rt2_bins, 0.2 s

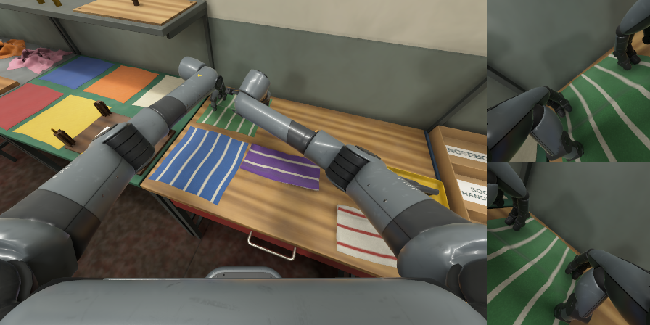R 731 -55 797, 3 -1 -100, 94 -33 3, 59, tips 17 9 124, 27 85 125, 6 85 125, -13 40 67. L 798 109 797, 3 0 -100, -94 34 -3, 60, tips 17 -9 124, 27 -85 125, 6 -85 125, -13 -41 67. Base. Head 0 55. Camera 122 0 1305, 57 0 -82, 0 -100 0

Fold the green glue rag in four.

0 128 128 125 128 128 128 97 128 128 128 128 128 128 128 128 128 128 128 128 127 128 125 128 128 128 98 128 128 128 128 128 128 128 128 128 128 128 128 128 128 128 128 128
